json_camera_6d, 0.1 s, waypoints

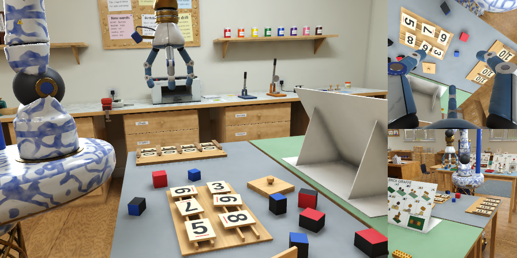R -63 -125 737, 4 97 23, -13 -22 97, 106, tips 0 -64 147, 51 30 147, -51 30 147. Base. Camera 1118, -4 -97 -23
{"arm": {"position": [-0.063, -0.125, 0.737], "rotation": [-0.991, 0.068, -0.114, -0.127, -0.221, 0.967], "gripper": 0.106, "thumb": [0.000, -0.064, 0.147], "index": [0.051, 0.030, 0.147], "middle": [-0.051, 0.030, 0.147]}, "base": [0.000, 0.000, 0.000]}

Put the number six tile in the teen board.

{"arm": {"position": [-0.038, -0.080, 0.728], "rotation": [-0.978, -0.008, 0.208, 0.204, -0.233, 0.951], "gripper": 0.085, "thumb": [0.000, -0.054, 0.147], "index": [0.042, 0.024, 0.147], "middle": [-0.042, 0.024, 0.147]}, "base": [0.000, 0.000, 0.000]}
